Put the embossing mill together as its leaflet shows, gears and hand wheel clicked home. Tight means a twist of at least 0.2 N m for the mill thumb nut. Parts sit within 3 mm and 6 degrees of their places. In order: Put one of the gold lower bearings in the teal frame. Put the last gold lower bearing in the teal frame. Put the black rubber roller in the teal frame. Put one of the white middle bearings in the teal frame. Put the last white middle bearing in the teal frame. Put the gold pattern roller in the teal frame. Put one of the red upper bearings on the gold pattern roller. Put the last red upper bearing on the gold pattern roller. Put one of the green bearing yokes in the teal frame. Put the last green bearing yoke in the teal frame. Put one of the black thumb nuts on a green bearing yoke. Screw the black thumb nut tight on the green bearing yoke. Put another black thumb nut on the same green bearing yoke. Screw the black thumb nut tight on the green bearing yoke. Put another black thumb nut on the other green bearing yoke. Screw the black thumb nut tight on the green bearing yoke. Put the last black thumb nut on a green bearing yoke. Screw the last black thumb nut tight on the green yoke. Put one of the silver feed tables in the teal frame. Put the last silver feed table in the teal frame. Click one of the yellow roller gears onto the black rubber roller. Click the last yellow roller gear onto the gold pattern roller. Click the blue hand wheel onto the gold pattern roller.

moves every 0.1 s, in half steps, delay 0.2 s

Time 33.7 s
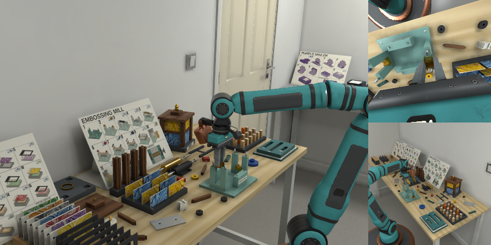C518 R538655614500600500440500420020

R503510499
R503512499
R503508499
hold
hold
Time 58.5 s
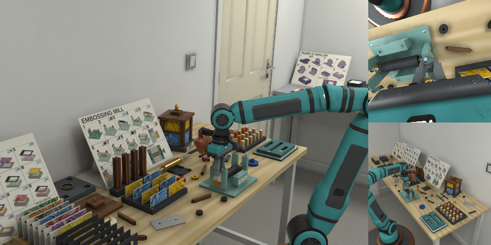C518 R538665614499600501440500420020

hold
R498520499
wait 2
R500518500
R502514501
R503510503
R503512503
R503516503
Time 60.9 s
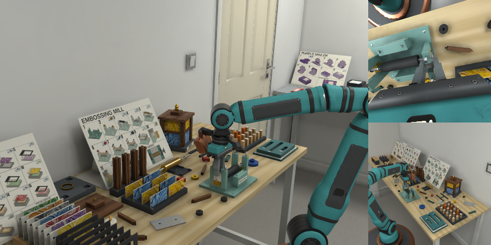C518 R538665614499600501440500420020

R505512498
R505516498
R503518497
hold
hold
R503508499
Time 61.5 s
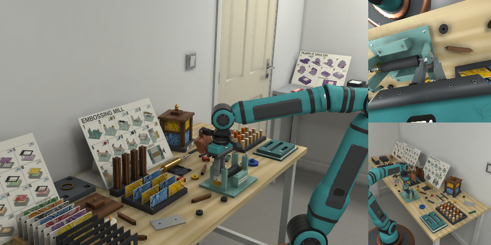C518 R538665614499600501440500420020

R503500499
R501498498
R501498498499498497510
hold
R503496499500500500500
hold
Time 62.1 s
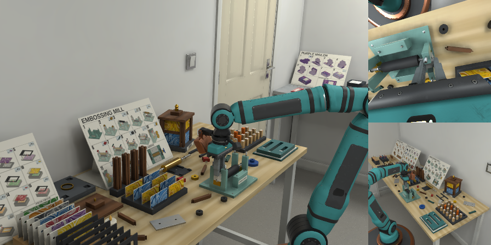C518 R538666613500600501440500420030

R504488501
R502450505500502500500
R505408517500506500500
R509390548500514500500
R514400579500524500500
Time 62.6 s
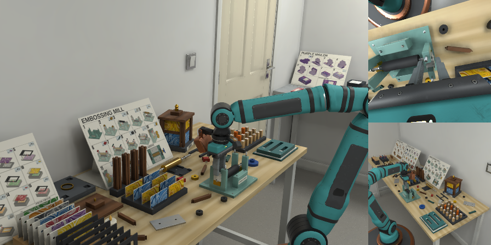C518 R538661614500600501440500420030

R518440612500534500500
R520480630500540500500
R522512641500542500500
R523528646503544499500
R524532648503544499500
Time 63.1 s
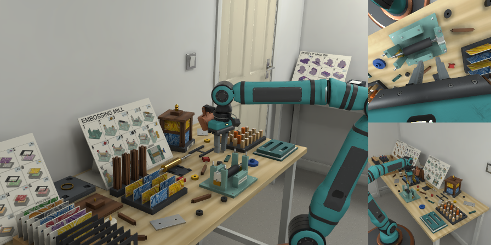C518 R541647633499600500425499434030

R524534648503544499500
R524534648502544501500
R524534648502544501500
R524534648503546499500
R524534648503546499500
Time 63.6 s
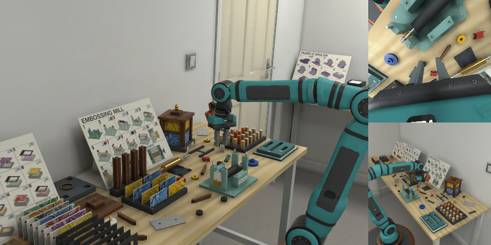C518 R545654663499600499408499460030

R522536648503544499500
R522536648503544499500
R522536648503544499500
R524538644503544499500
R520536624502538501500
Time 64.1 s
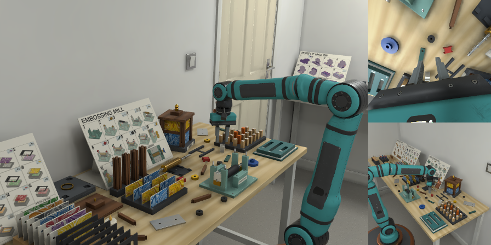C518 R549662697500600500400500494030

R517534597502530501500
R512528563502520501500
R508522537
R505514517
R502506505503502499500
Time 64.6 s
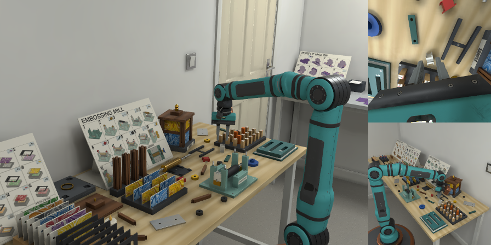C518 R552669716499600500401499514030

hold
hold
hold
R501498498
hold
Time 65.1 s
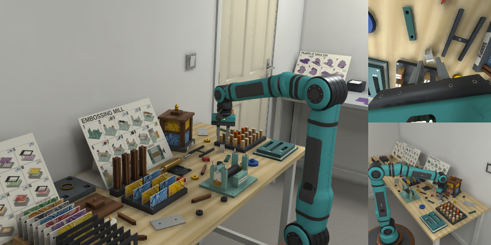C518 R553670717500600501401500515030

R499498497
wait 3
R503528497
R503554497498500499500
R503560497
R501544498
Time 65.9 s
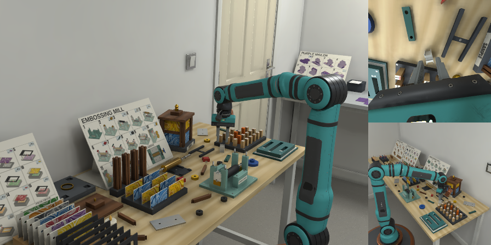C518 R553673717500600501401500515030

R501524498
hold
hold
R501500496
R501498496500500500470
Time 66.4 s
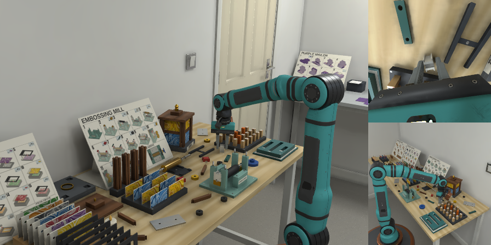C518 R553680717500600500401500515030

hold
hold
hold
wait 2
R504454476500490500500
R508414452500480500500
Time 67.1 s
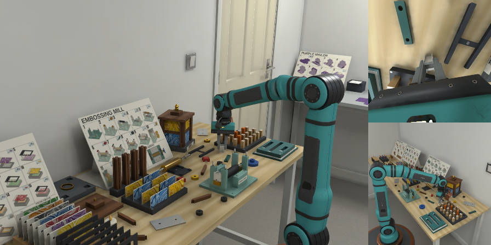C518 R553680716500600500401500515020

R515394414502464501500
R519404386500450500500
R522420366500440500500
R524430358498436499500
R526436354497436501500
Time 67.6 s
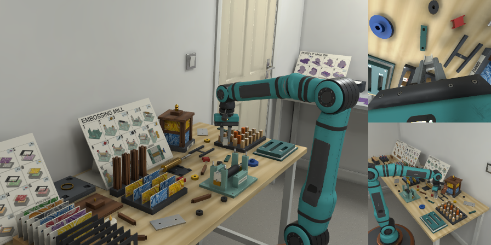C518 R555663700500600501401500489021

R526438352497434501500
R525438352497434501500
R525440352498434499500
R525450352498434499500
R525468356498436499500
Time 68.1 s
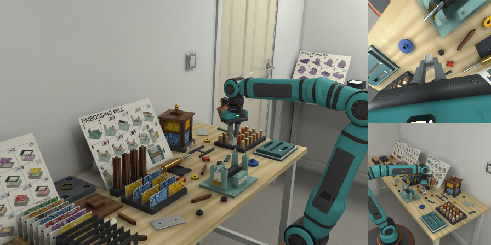C518 R560650670500600501416500445020

R520492388497450501500
R515512427497468501500
R507526462497482501500
R503534480
R501530490
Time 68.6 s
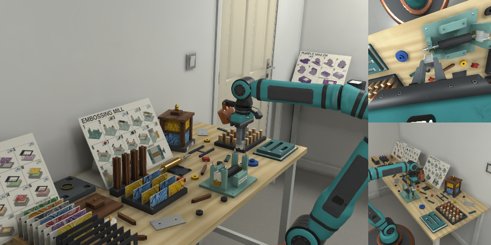C518 R564648649500600500438500421020

R502524494500498500500
R501516498
hold
R500504500
hold
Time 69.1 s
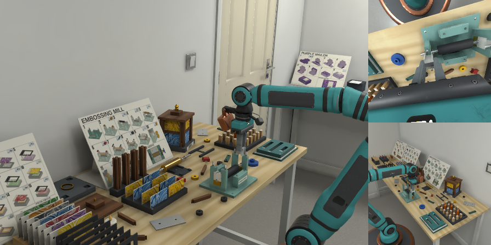C518 R564653648500600500440500420020

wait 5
R502498501
hold
hold
hold
R502500501
R500502500
R500506500
R500508500
R500508500
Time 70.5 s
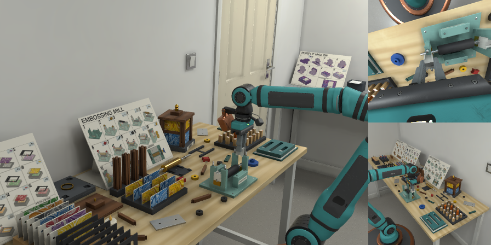C518 R564654648500600500440500420020

hold
hold
hold
R500512500
R502526501
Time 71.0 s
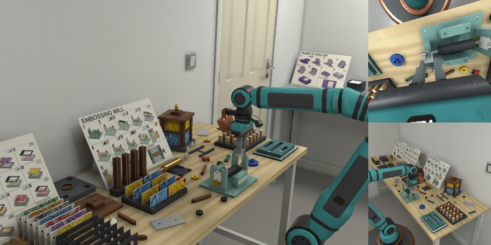C518 R564655648500600500440500420020

R502544501
R502554501
R500548500
R500534500
R502518501
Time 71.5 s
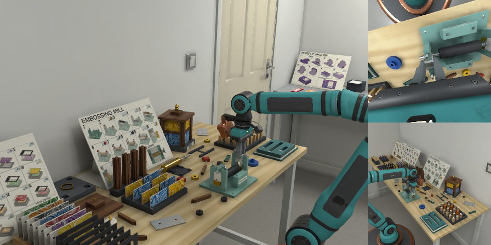C518 R564664648500600500440500420020

hold
R500502500
hold
hold
R500498500
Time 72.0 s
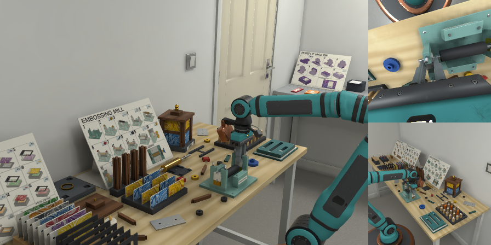C518 R564666648500600500440500420020

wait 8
R500498500500500500510
hold
hold
hold
R500482500
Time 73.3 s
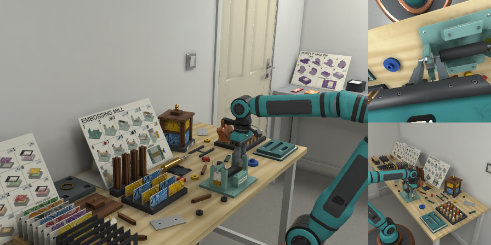C518 R564666648500600500440500420030

R496442501500496500500
R481406506500486500500
R454394511500468500500
R423416520500450500512
R393460526500434500500
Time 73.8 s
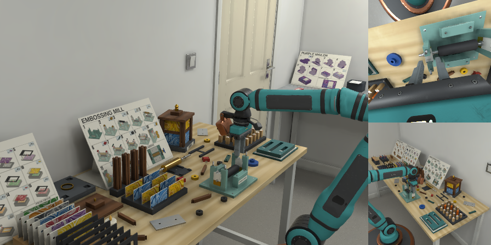C518 R559652649500600500449500414030

R377500531500424500500
R368528532500418500500
R365538533500416500500
R365544533499416502500
R365544533499416502500
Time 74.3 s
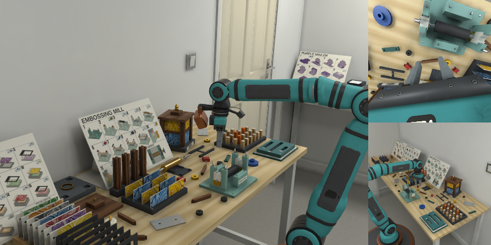C518 R536652655501600500495500400042

R367544534499416502500
R367544534499416502500
R367546534499416502500
R375546530500420500500
R393542526500432500500
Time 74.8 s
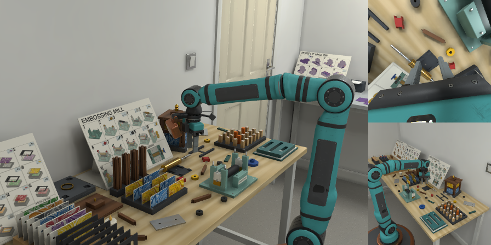C518 R508661662500600500553500415042

R421536519499450502500
R451528512499468502500
R475520506
hold
R496506501
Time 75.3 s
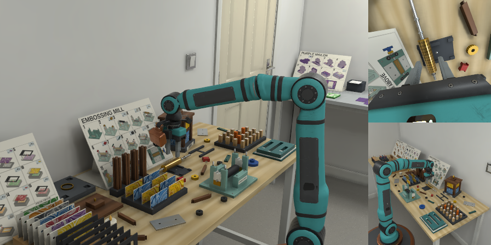C518 R492669666500600500579500439042

R500502500500498500500
hold
hold
hold
R501534498
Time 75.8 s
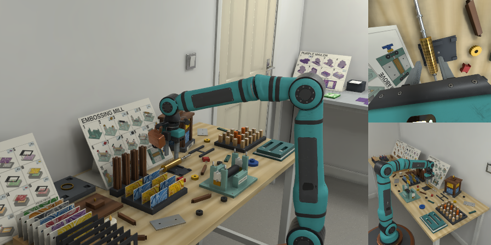C518 R492670666500600500580500440042

R501566496501498503500
R501572496
R501550498
R503524499
R503510499500500500500
R503504499
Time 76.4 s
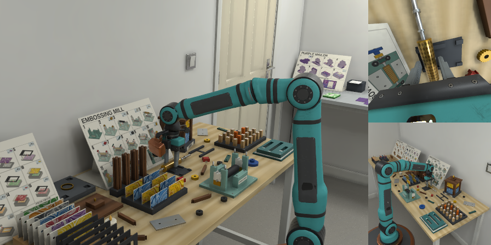C518 R492681666499600500580501440042

hold
R502500501500500500460
R502498501500500500460
R502498501500500500468
hold
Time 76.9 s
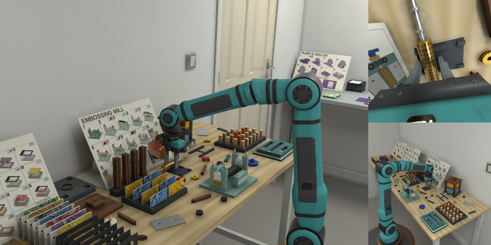C518 R492682666500600500580500440031

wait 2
R529462483
R561430464
R594406444
R612404434
R620412430
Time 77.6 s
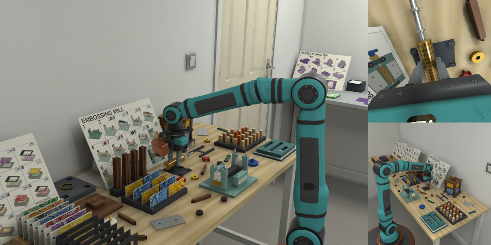C518 R502672660499600500580501440031

R623418427
R625420427
R625424427
R628426426
R628436426
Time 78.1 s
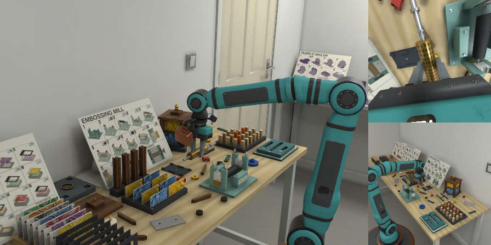C518 R524658647499600500580501440031

R625468427
R618508431
R586542450
R553560470
R524552485
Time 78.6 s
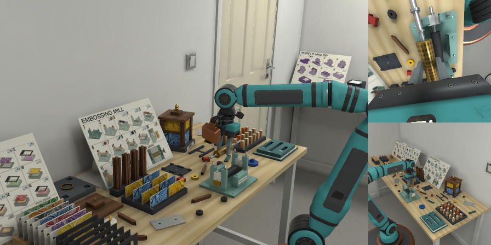C518 R548654632499600500580501440031

R511536493
R503518497
hold
hold
R502498501
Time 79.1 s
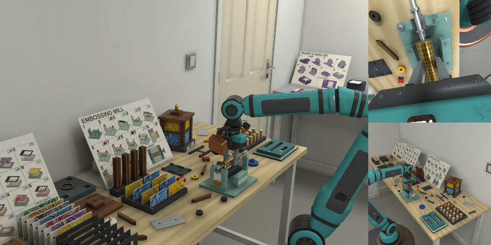C518 R551662631500600500580500440031

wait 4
R501498498
R501500498
R501504498
R503506499
R503506499500502500500
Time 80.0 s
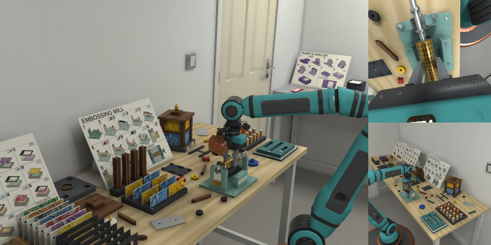C518 R551663631500600500580500440031

R503506499
R501506498
R500506500
hold
R502500501
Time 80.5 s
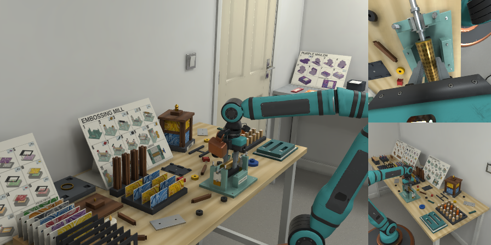C518 R551665631500600500580500440031

hold
hold
hold
R503498499500500500510
hold
hold
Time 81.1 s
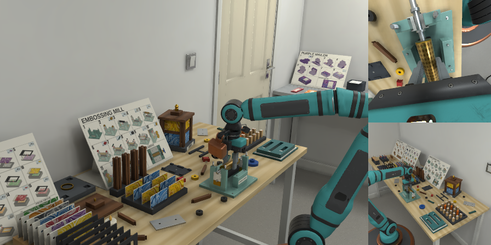C518 R551666631500600500580500440034

hold
R500488500
R498464499
R494444500500502500500
R487432500500504500500
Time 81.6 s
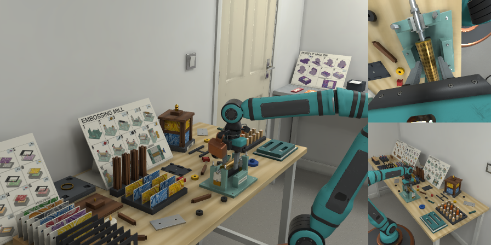C518 R551664631500600500580500440041

R463436502500510500500
R427444504500518500500
R392468506500526500489
R373500506500530500500
R366528508500532500500
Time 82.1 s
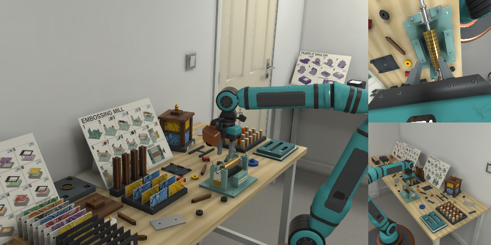C518 R541652631500600500574500433033

R366544508500534500500
R370556507500534500500
R375568507499532502500
R394576505499526502500
R422576504501520503500
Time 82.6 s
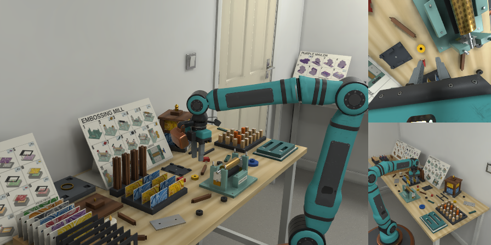C518 R513661633501600500556499417030

R455566501501512503500
R478548501
R494528500
R498514499
R500506500
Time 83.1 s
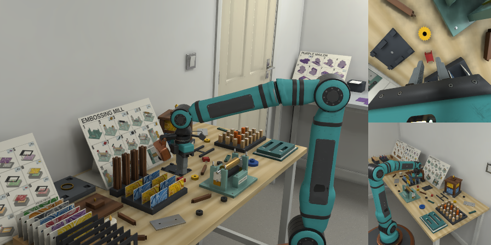C518 R502674634500600500548500413030

hold
hold
hold
R502514501
R502530501
R502536501
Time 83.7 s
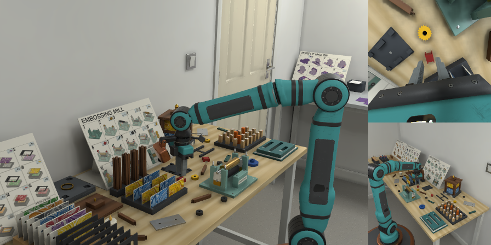C518 R502675634500600500549500413030

R502530501
R503518499
R503510499
hold
hold
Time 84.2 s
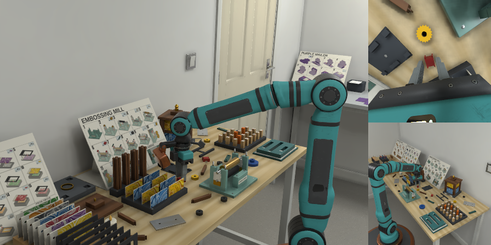C518 R502681634500600500549500413030

R502498501500500500469
hold
hold
hold
hold
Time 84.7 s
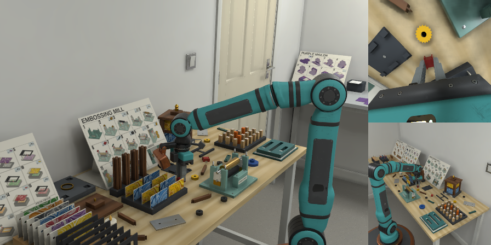C518 R502681634500600500549500413020

hold
R505452498500502500500
R511406493500508500500
R527372484500522500500
R545370475500538500500
R565386466500556500500
R579404458500570500500
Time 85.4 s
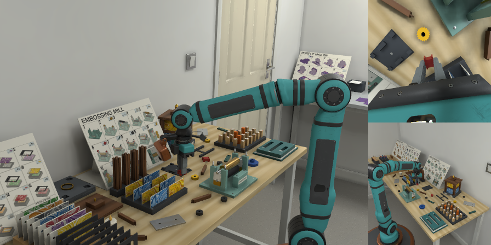C518 R504667632500600500542500409020

R587420452500578500500
R591430452498582499500
R591438452498584499500
R592446450498584499500
R589474451500580500500
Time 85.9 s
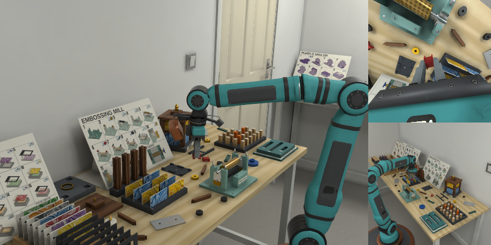C518 R521649623499600500492500400020

R584508453500574500500
R563542465501556498500
R539558480499536497500
R519554490
R508538496
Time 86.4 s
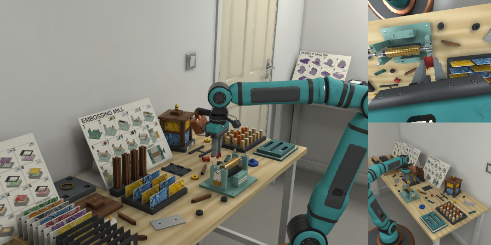C518 R537648614500600500444500417020

R503520497
R503510499
hold
hold
hold
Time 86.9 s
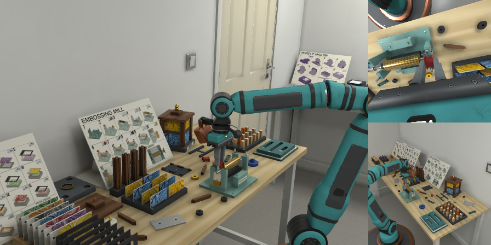C518 R538655614500600500440500420020

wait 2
R502502501
R502506501
R503508499
R503510499
R503512499
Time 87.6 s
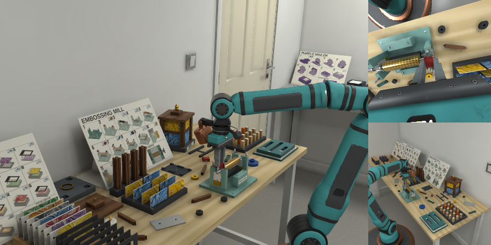C518 R538656614500600500440500420020

R502512501
R502512501
R503512499
R503512499
R503510499
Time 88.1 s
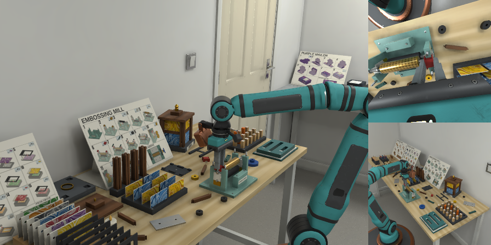C518 R538659614500600500440500420020

R500506500
hold
hold
R503500499
hold
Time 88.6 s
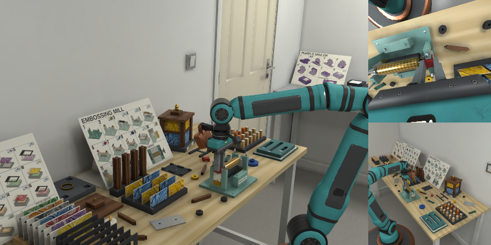C518 R538661614500600500440500420020

hold
hold
hold
R503498499500500500510
hold
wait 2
